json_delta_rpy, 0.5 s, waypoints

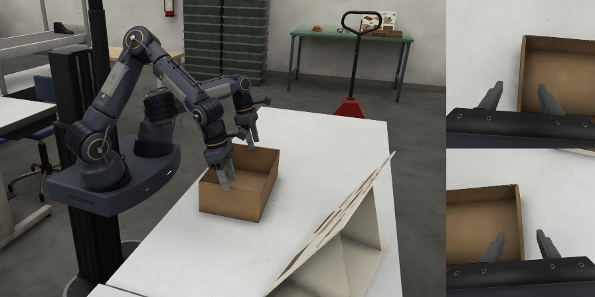R 491 -100 125, 29 4 -96, 12 -99 -1, 56. L 454 216 124, 29 3 -96, 10 -99 0, 62. Base. Camera 879 -1022 684, -37 83 -41, 91 41 1

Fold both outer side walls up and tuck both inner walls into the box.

{"right": {"position": {"x": -32.2, "y": -34.0, "z": 45.5}, "rotation": {"roll": 3.3, "pitch": -17.8, "yaw": 8.8}, "grip": 0.65}, "left": {"position": {"x": -38.3, "y": 24.9, "z": 45.6}, "rotation": {"roll": 0.7, "pitch": -18.2, "yaw": -9.4}, "grip": 0.64}, "base": {"forward": -0.1, "left": 0.0, "turn_left": 0.0}}
